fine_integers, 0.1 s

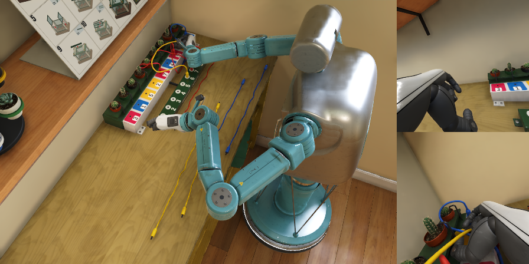R 764 -298 867, 88 -21 -43, -23 -97 0, 12, tips 18 28 106, 17 66 108, 6 43 74. L 556 266 976, 41 -23 -88, -81 -53 -24, 27, tips 16 -18 106, 16 -76 108, 6 -44 74. Base. Camera 129 935 2035, 23 -54 -81, -92 -39 0
76360,-29807,86659,25322,-2990,16077,1169,1764,2796,10631,1749,6602,10779,612,4328,7396,55578,26568,97618,-26352,15204,-7613,2714,1643,-1775,10628,1621,-7595,10770,631,-4382,7414,0,0,0

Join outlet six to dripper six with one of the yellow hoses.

76603,-29918,86523,25507,-3153,15768,738,1764,3296,10631,1849,6102,10779,579,4364,7378,55607,26560,97622,-26358,15203,-7612,2765,1562,-1790,10686,1689,-7566,10758,632,-4383,7426,-8,6,0
